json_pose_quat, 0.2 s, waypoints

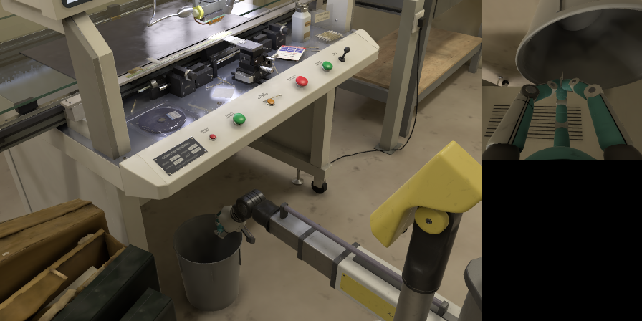R 651 501 301, 46 39 -80, -29 91 28, 0, tips 0 -7 147, 6 3 146, -4 2 145. Camera -555 480 1432, 82 -4 -58, -6 -100 -3
{"arm": {"position": [0.651, 0.501, 0.301], "rotation": [0.262, -0.107, 0.942, 0.179], "gripper": 0.000, "thumb": [0.000, -0.007, 0.147], "index": [0.006, 0.003, 0.146], "middle": [-0.004, 0.002, 0.145]}}

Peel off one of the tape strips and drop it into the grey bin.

{"arm": {"position": [0.639, 0.520, 0.287], "rotation": [0.214, -0.137, 0.954, 0.159], "thumb": [0.000, -0.002, 0.144], "index": [0.001, -0.001, 0.143], "middle": [0.001, -0.001, 0.143]}}
